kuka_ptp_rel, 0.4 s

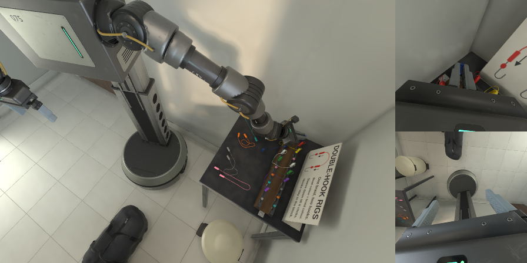R joints 114 4 -92 136 -72 17 -135, 313 -51 1188, 0 0 -100, 0 -100 0, 110. L joints 13 66 -118 47 -23 -35 39, -26 918 848, -26 86 -44, 96 29 0, 7. Torso joints 889. Base. Camera 524 557 1689, -47 -15 -87, -25 97 -3

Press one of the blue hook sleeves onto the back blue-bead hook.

R: PTP_REL {A1 -0.03, A2 0.26, A3 -0.01, A4 0.21, A5 0.02, A6 -0.06, A7 -0.04}
L: PTP_REL {A1 0.96, A2 1.52, A3 -0.19, A4 2.81, A5 -0.13, A6 -1.54, A7 -0.25}
L: GRIP(4.6)
